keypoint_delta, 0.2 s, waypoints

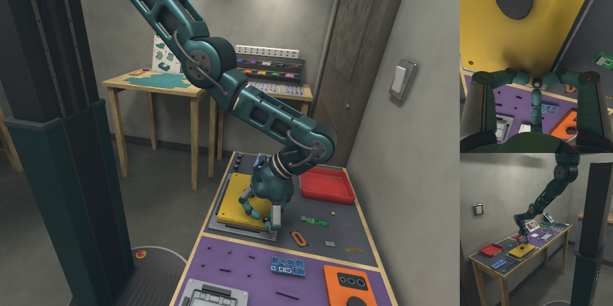R 113 434 459, -1 100 0, 92 1 -39, 26, tips 0 -21 137, 18 11 136, -18 11 137. Base. Camera 1305, 3 48 88, 100 -6 0

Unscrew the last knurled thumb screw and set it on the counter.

R500500500501500500501500500t500500500i500501500m500500500 B500500500
